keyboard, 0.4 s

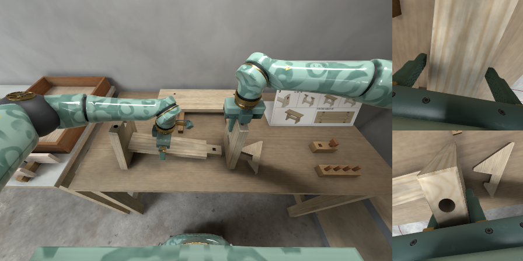R 141 397 321, 0 100 1, 100 0 -1, 28. L -131 511 319, -20 98 1, -1 0 -100, 101. Base. Head 0 52. Camera 1329, 0 79 61, 100 0 0

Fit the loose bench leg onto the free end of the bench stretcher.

R> x10 L> f1 x40
